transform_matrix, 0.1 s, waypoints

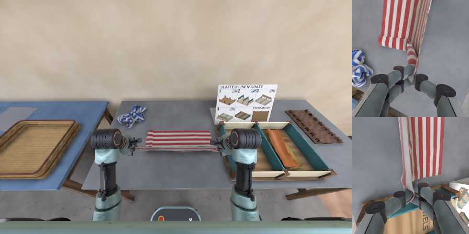R 423 -227 164, 35 3 -94, 94 0 35, 0, tips 0 -4 145, 12 4 148, -12 4 147. L 425 223 163, 36 -4 -93, -93 -14 -35, 0, tips 0 5 145, 12 -1 147, -12 0 146. Base. Head 0 48. Camera 130 0 727, 67 0 -74, 0 -100 0
right matrix: -0.011 0.935 0.353 0.423 1.000 0.001 0.028 -0.227 0.026 0.354 -0.935 0.164; gripper: 0.000; thumb: 0.000 -0.004 0.145; index: 0.012 0.004 0.148; middle: -0.012 0.004 0.147
left matrix: 0.114 -0.927 0.357 0.425 -0.990 -0.136 -0.038 0.223 0.084 -0.349 -0.933 0.163; gripper: 0.000; thumb: 0.000 0.005 0.145; index: 0.012 -0.001 0.147; middle: -0.012 0.000 0.146
base: 0.000 0.000 0.000
head: -0.001 0.838

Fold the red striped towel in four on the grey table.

right matrix: -0.011 0.940 0.342 0.421 1.000 0.001 0.029 -0.226 0.027 0.342 -0.939 0.163; thumb: 0.000 0.024 0.126; index: 0.012 -0.024 0.132; middle: -0.012 -0.021 0.133
left matrix: 0.114 -0.931 0.345 0.422 -0.990 -0.136 -0.039 0.223 0.083 -0.338 -0.938 0.162; thumb: 0.000 -0.024 0.125; index: 0.012 0.021 0.132; middle: -0.012 0.022 0.132
head: -0.001 0.832
